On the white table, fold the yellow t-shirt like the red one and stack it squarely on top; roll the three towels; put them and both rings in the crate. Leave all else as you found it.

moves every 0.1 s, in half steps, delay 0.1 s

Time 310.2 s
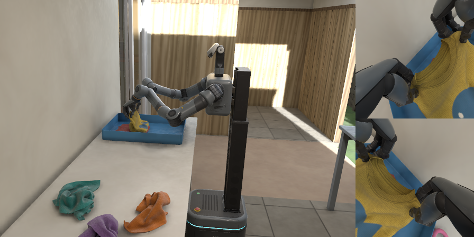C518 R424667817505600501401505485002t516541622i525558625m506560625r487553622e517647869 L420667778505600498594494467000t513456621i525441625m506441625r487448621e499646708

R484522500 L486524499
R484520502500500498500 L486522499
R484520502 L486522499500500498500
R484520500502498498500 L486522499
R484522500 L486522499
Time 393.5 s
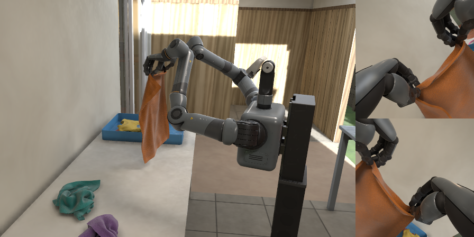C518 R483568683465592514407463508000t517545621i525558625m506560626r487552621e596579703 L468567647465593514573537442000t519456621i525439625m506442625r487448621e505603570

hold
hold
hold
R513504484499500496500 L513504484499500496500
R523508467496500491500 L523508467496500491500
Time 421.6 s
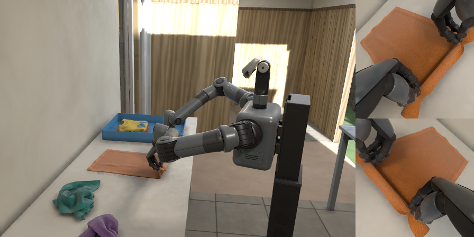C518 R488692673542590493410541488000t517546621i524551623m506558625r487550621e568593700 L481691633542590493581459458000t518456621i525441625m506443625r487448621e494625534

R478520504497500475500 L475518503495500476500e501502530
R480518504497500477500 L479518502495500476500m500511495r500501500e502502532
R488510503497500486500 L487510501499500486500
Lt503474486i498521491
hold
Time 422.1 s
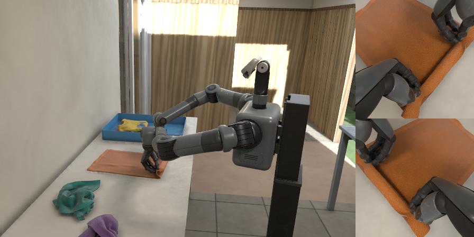C518 R484696674558581489419557486000t516546621i524552624m506558625r487549621e556602692 L477695633558581490571443459000t518456621i525441625m506443625r487449621e495626542

R502498499
hold
hold
R498502501 L498502501
L498502501
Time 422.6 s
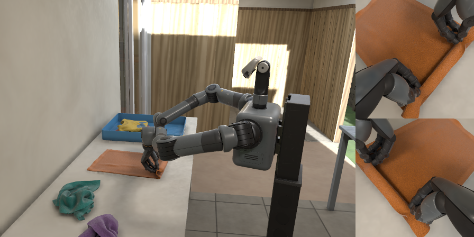C518 R484696674558581490419556486000t516546621i524552624m506558625r487549621e556602692 L477694633558581490572444459000t518456621i525442625m506443625r487449621e495626541

R501502502
hold
R500500500
hold
R498500501 L497500499
R492500501 L492500501
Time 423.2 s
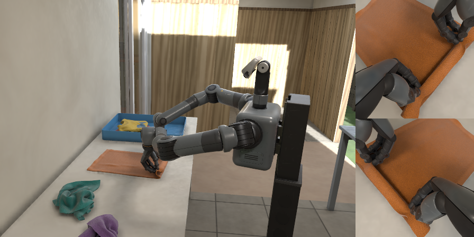C518 R484696674558581490419556486000t516546621i524552624m506558625r487549621e556602692 L477695633558581490572444459000t518456621i525442625m506443625r487449621e495627542

R488500503 L487500501
R486500503 L486500501
R490500502t504522489i499485493m500489495r500501500 L490500502
R494500502t502510496i499493497m500493497r500504500
R496500501t501494502i500503500m500499499r499508500
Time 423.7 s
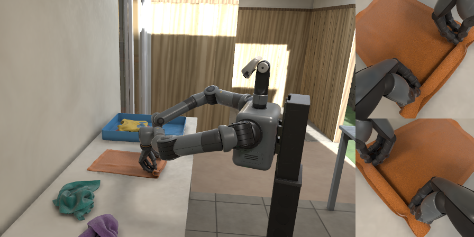C518 R481696674558581490419556486000t516546621i524553624m506558625r487550621e554604690 L474695634558581490572444459000t518456621i525442625m506443625r487449621e495627543

R498500501t500489503i501506501m500501500
R498498501t500485503i501507501m500503499r499508500
R496498501i501508501
R496498500i500505500m500504500r500505500
R496498500501500502500m500503500r500504500
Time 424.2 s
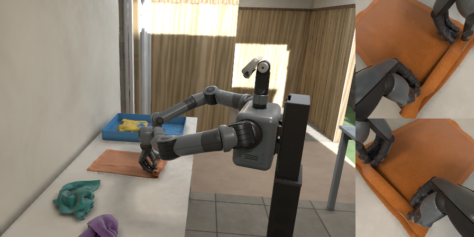C518 R480696675558581490419556486013t517532624i525562625m506561624r486560621e553604690 L474695634558581490572444459000t518456621i525442625m506443625r487449621e495627543

R496496500t500497500i500503500m500504500r500504500
R494496500501500502500i500502500r500503500
R494496500501500504500t500496500i500503500m500504500r500504500
R494496500
R496492501501500508500t500496500i500504500m500504500r500504500
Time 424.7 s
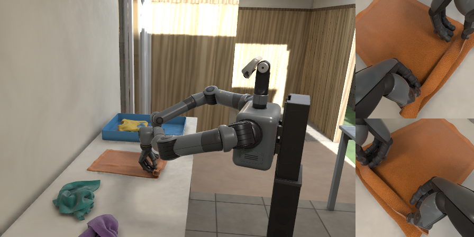C518 R479695675556582490417555487022t517528624i525566625m506566625r486566621e553604689 L474695634558581490572444459000t518456621i525442625m506443625r487449621e495627543

R500482500501500514500
R504476500504500520500t500497500i500504500m500503500r500503500e531460524 L500498500
R504474500504500522500t500497500m500503500r500503500
R504474500504500522500t500496500i500503500m500504500r500504500
R504476499504500520500i500503500
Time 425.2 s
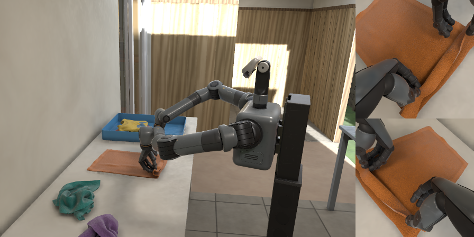C518 R478690675543590493410542488031t517523624i526571625m506571625r485571621e559597694 L474695634558581490572444459000t518456621i525442625m506443625r487449621e495626543

R506480500504502522500t500497500i500503500m500503500r500503500
R514486499506502526500i500503500
R520490496505500528500t500497500i500503500m500503500r500503500
R522494496505500528500
R523494497505500528500t500496500i500503500m500503500r500503500
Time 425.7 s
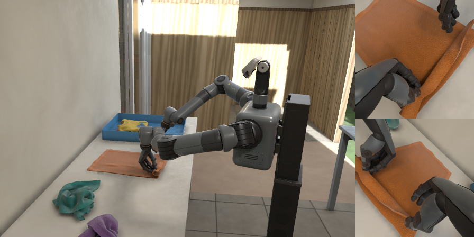C518 R481686675520598497403520490040t516519624i526575625m506575625r485575621e570590700 L474695634558581490572444459000t518456621i525442625m506443625r487449621e495626543

R523496497505500528500
R525496497505500528500t500497500i500503500m500503500r500503500
R523494497505500528500
R516496498504500522500
R506498500503500512500
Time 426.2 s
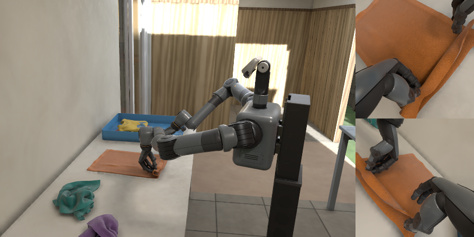C518 R486685674495600501401495490047t516515624i526579625m506579625r485579621e585595708 L474695634558581490572444459000t518456621i525442625m506443625r487449621e495626543

hold
R498500501
hold
hold
hold
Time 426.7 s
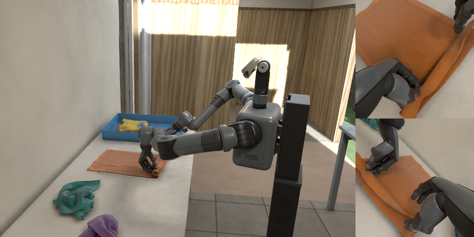C518 R486685674492600502401492490048t516515624i526579625m506579625r485579621e588598709 L474695634558581490572444459000t518456621i525442625m506443625r487449621e495626543

L498500501t503476488i498520492
Lt501487494i499512495m500506497r500496500
L497498499t499502500i500503498m500500499r499493500
R500500500 L497498499t499509502i500499499m500498500r499492500
L496498501t498512503i500497500m500495500r499493500
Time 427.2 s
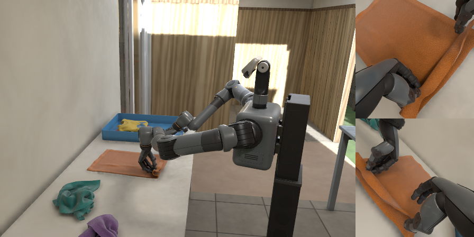C518 R486685674492600502401492490048t516515624i526579625m506579625r485579621e588598709 L473695634558581490572444459000t518458621i525442625m506443624r487444621e495626543

L496500501t499512502
L496498501t500507500i500496500m500496500r500496500
L494496500499500503500t500502500i500498500
L494496500t500502500i500496500m500497500r500496500
L494496500501500504500t500502500m500497500r500496500
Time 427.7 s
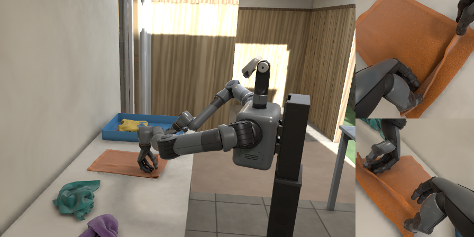C518 R486685674492600502401492490048t516515624i526579625m506579625r485579621e588598709 L472694634557581490572444459016t517470624i525437624m506437624r486437621e495626544

L492496501501500504500t500503500i500496500m500496500r500496500
L492496501501500504500i500498500m500498500
L498488501502500510500t500504500i500496500m500496500r500497500
L502478499503500518500t500503500i500498500m500498500
L502472499504500522500t500504500i500496500m500496500r500496500
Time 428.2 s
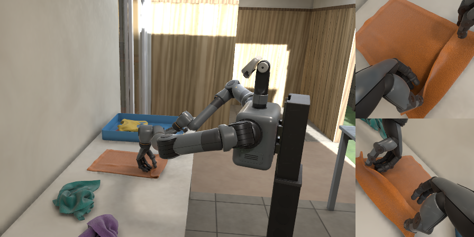C518 R486685674492600502401492490048t516515624i526579625m506579625r485579621e588598709 L470692634551585491576450459026t517474624i525432625m506432624r486432621e495625543

L502474499504500522500i500498500m500498500r500498500
L502474499504500520500t500504500i500496500m500496500r500496500
L504476499504500520500t500502500i500498500m500498500r500498500
L510484498503500525500t500504500i500496500m500496500r500496500
L520490496504500526500i500498500m500498500r500498500
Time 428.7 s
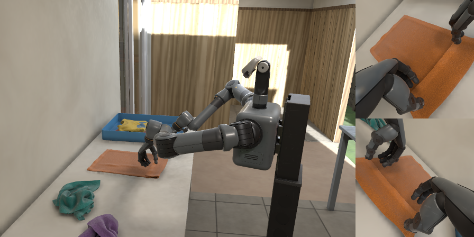C518 R486685674492600502401492490048t516515624i526579625m506579625r485579621e588598709 L470685634533594494584468457034t517478624i526428625m506428624r485428621e494622537

L524494495505500528500t500504500i500497500m500497500r500497500e500496478
L524496495505500528500e500496483
L525496497505500528500t500503500i500497500m500497500r500497500
L525496497505500528500
L525496497505500528500t500503500i500497500m500497500r500497500
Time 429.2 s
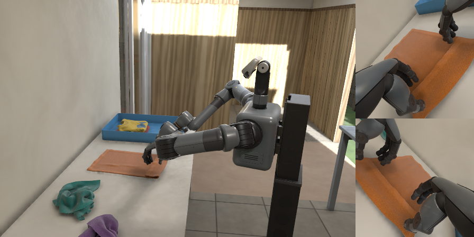C518 R486685674492600502401492490048t516515624i526579625m506579625r485579621e588598709 L475684633509600498590491456042t517483624i526424625m506424624r485424621e494621532

L524496495504500526500
L516498496502500516500
hold
hold
L498500501
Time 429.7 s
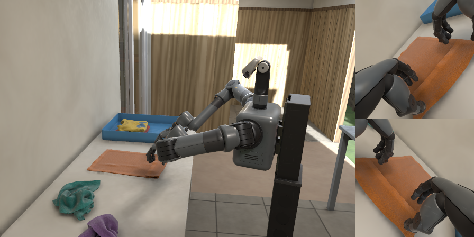C518 R486685674492600502401492490048t516515624i526579625m506579625r485579621e588598709 L479683633491600501590508457048t516485624i526421625m506421625r485421621e494624531

hold
hold
L502498499
L503498501
hold
hold
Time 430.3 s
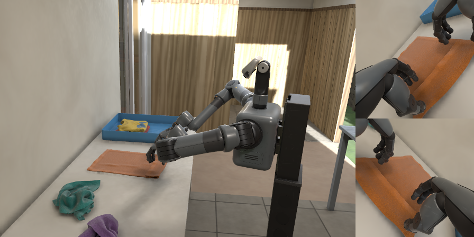C518 R486685674492600502401492490048t516515624i526579625m506579625r485579621e588598709 L479683633492600501590508457048t516485624i526421625m506421625r485421621e494624531

hold
R506510500501500502500t500503500i500499500m500499500r500498500 L504510499501500504500t500497500i500501500r500502500
R510520498500500506500t501509499i500496500m500498500r500495500 L510520498502500506500t501491500i500504500m500502500r500504500
R513526499501500508500t500504500i500495500m500495500 L514526497500500506500t500496500m500505500
R513526499501500508500t501508498i500495499m500497499r500495500 L513526499500500506500t501492499i500505500m500503500r500505500
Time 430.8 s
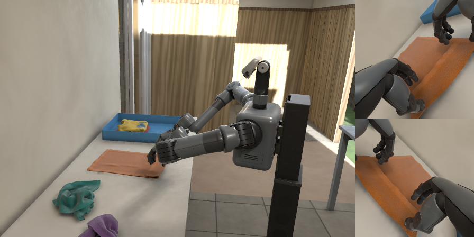C518 R487687673489599502401489490041t517520624i526577625m506578625r485576621e589600709 L480686633489599502589511457041t517480624i526424625m506422625r485424621e495625531

R513526499502500506500t500501500i500498500m500498500 L512526497501500508500t500499500i500502500r500502500
R512526497502500506500i500499500 L512524497i500501500m500501500r500503500e503512503
R506524498t500506500i500495500m500498500r500499500 L507524497t500494499i500505499m500503499e501506504
R502522499499500498500t499500500i500498500m500498500r500499500 L502522499t499500500i500502500m500502500
R498522501t500501500i500499500 L498522501499502498500t500499500
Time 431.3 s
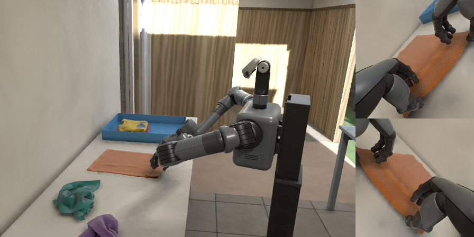C518 R490694673484599503402485490031t517525623i526571625m506574624r485572621e593608711 L482693632485599503589515457031t517475623i526429624m506426624r485428621e496629532

R498522501499500496500t500497500m500497500r500499500 L498522501499502496500t500495499i500503500m500502500r500501500
R500522500 L500520500500500496500t500501500i500500501m500499500
R500520500499500498500t500501500i500498500r500497500 L499518498t500496500i500503500m500501500r500503500
R498512501i500499500m500501500r500495500 L497512499500500500500t500502501i500501500m500502500
R498506501501500502500t501510498i500495499m500498499 L496506501499500503500t500499500i500503499m500501500r500504500
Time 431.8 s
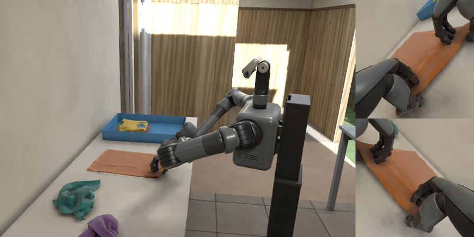C518 R489699673487599502401487490031t517523623i526570625m506571624r485570621e591611710 L482698632487599503589513456028t517474623i526431625m506427624r485430621e496631532

R496506501501500504500t502520495i499489498m500495499r500497500 L496504501500500504500t501489497i499509498m500504499r500505500
R494504502501500504500t502522494i499488497m500494499 L496506500501500504500t502482495i499512497m500505499
R497502503500500506500t503525490i499484495m500491498r500498500 L496504500502500506500t503475491i499516495m500507498
R499502503500500506500t502520491i499486495m500491497r500496500 L497502499500500506500t503476490i499516495m500508498r500502500
R499502503502500506500t502516493i499486496m500492498r500496500 L499502498500500506500i499514495m500508498r500503500
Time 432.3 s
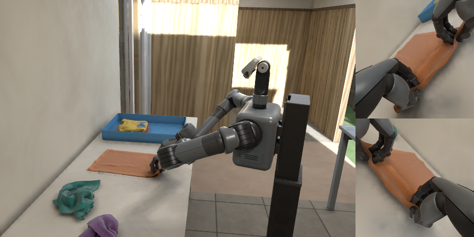C518 R488700673483598503402483489002t519544618i525561623m506564623r486565621e591613710 L481698633483598504588517456006t519458619i525440623m506433623r486436621e497632533

R499502503503500507500t502516493m500493498r500496500 L497502499500500506500t502482492i499515495m500508498r500503500
R497502503502500510500i499484495m500494499r500497500 L496504500501500508500t502481491i499516494m500508498r500504500
R497504503502500510500t502518491i499483494m500493498r500496500 L496504500502500510500i499517494m500508498
R497504503502500510500t502519491m500493498e511516500 L497502499502500510500t502480490i499518493m500509497r500503500
R497504503503500512500i499482494m500493498r500497500 L497502499501500513500t502479490
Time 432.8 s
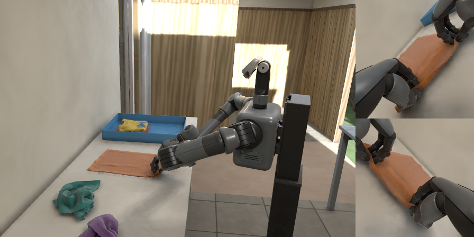C518 R488699673475597504404475489000t518544619i525561624m506560623r486559621e594618710 L480698633475597505587525456004t519458620i525440624m506436624r486440621e497633533

R497502503503500514500t502520490i499482493m500493497 L497504499501498514500i498519493m500509497r500502500
R500504504504500516500i498481493m500492497r500498500 L497504499502498516500e501504508
Rt503521490 L498502501502500510500t502479490r500502500
R499502503501502504500m500492497 Lt502478489i498520492m500510496
Ri498480492r500499500 L497502499
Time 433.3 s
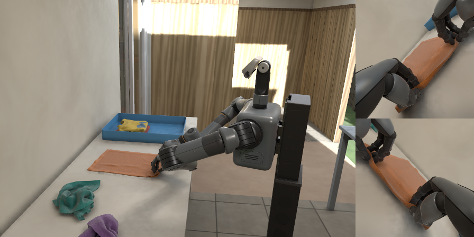C518 R487699673465593506407466488000t518545620i525561625m506560624r487556621e599624710 L480698633464593506584535457003t519458620i525440624m506436624r486442621e497635535

R499502503t503521489m500491497r500498500 Lt502477489r500502499
R501502502500500500500i498479492
Rt503522489
Rm500491496 Li498521491m500510496r500501500
R499502503i498478491
Rt503523488m500490496r500499500
Lt502477488
hold
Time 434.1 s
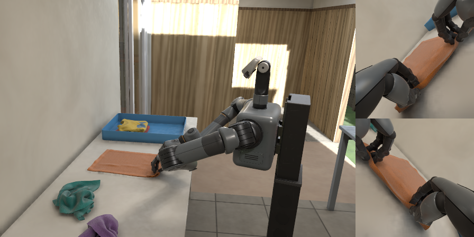C518 R487699673464593506407465488000t518545620i525561625m506559625r487554621e599624710 L480698633465593507584535457003t519457620i525440625m506436624r487444621e497634534

hold
R513494499498500490500 L512494497498500490500
R525486497496500480500 L524486495496500480500
R524482495497500475500 L526482494495500476500
R521484494497500475500 L522484496496500478500
R518486497495500476500 L518486497496500478500
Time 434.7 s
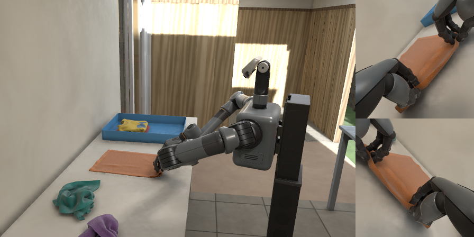C518 R492697673478597504403478489000t518545620i525561625m506559625r487554621e597616711 L485695632478597504587522457003t519457620i525440625m506437624r487444621e497633533

R514488499495500476500 L514488499495500476500
R504488499495500476500i498478491 L504488499495500476500r500501500
R495490498495500476500m500490495 L494490500495500476500m500510496e494478496
R488492498497500475500r500499500 L490490502497500475500t502476488e494478496
R487492501497500475500t503524487 L488492503497500475500e496482500
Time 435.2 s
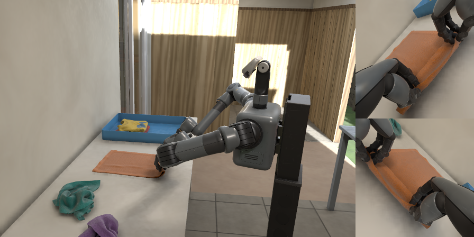C518 R494694672499600500401499489000t518544620i525561625m506559624r487553621e591602710 L487693632499600500590501456003t519458621i525440625m506437624r487445621e496629531

R489492500494500474500e445446475 L487492501495500476500
R487492501494502474500 L487492501495500476500
R484494502497502475500 L486496501497500475500
R482500503497500475500 L482500503497500475500m500510496
R482502503496500474500 L478502504495500476500
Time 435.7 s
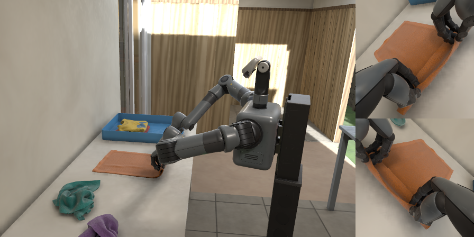C518 R491693673522598496403521489000t518544621i525560625m506558624r487553621e576590703 L484691632522597496587479456003t519458621i525441625m506437624r487445621e495625532

R479502502496500474500 L478502504495500476500
R479502502495500476500 L480502504497500475500
R482504503495500476500 L480502504497500475500t502475487r500501500
R482508503496500474500 L480506504496500474500
R482510503495500472500 L480510504494500474500
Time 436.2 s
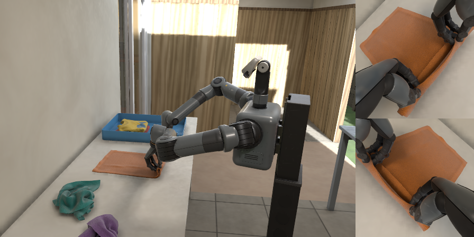C518 R486693674544590492410543488000t518544621i525560625m506558624r487553621e564592697 L479692633544590492580457458003t519458621i525441625m506438624r487445621e494625536

R482514503495500472500 L479512502494500474500m500510497
R482512503494500474500m500491496 L482512503496500474500
R489508500496500484500 L490506502498500484500i498521492
L497502499t502474487
Li498521491m500510496
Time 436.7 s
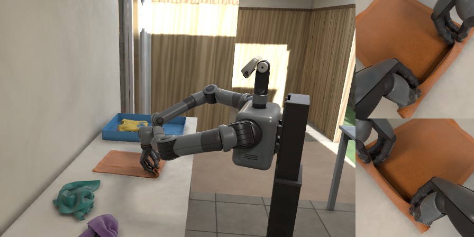C518 R483696674561578489421559486000t518544621i525560625m506558624r487553621e553602689 L476694634561578489569440459003t519459622i524442625m506438624r487446621e495627543

R503498501 Lt503472486m500511496r500501500
Li498521491
hold
Lr500501500
L499502498
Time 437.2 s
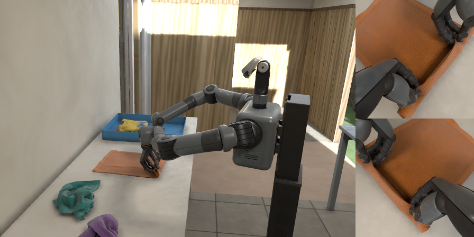C518 R483696674561579489421559486000t518544621i525560625m506558624r487553621e553602689 L476694634561579489570441460003t519460622i524442625m506439624r487447621e495627543

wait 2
L500500500
hold
R496500501502500506500t503522489i498480492r500501500e502488499 L496500501500500506500t502474487i498519491
R488502503505500517500t501511496i499487496m500495498r500503500 L488502503503500518500t500485494i499512495m500507498r500498500
R486502503506500526500t499495502i500497499m500501500r499507500 L487502501505500524500t498501500i500501499m500502500r499493500e496492484
